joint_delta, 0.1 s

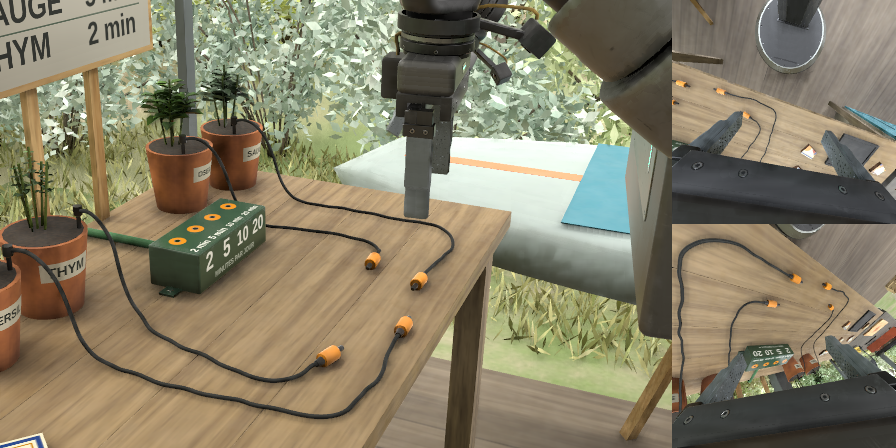R joints 20 97 -28 114 -47 27 92, 415 -453 198, 31 57 -76, -55 76 34, 110. L joints 126 3 -94 130 -64 26 -138, 316 21 285, 0 0 -100, 0 100 0, 110. Torso joints 754. Camera 203 788 562, 23 -89 -39, -97 -26 2

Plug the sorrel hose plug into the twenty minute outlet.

R590460409488465477421500 L498499498500500497500500 T502
